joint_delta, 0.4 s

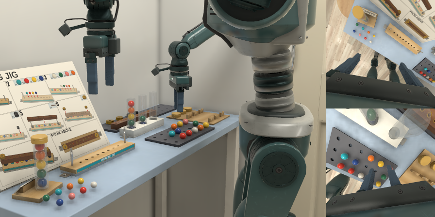R joints 30 85 -67 118 67 -60 15, 291 -393 82, 0 0 -100, 39 -92 0, 35. L joints 107 35 -115 114 -83 71 -105, 398 122 250, 0 0 -100, 0 -100 0, 110. Torso joints 507. Base. Camera 48 1101 431, 19 -95 -23, -98 -20 0

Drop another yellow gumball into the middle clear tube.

R477481484474472531505500 B500500500
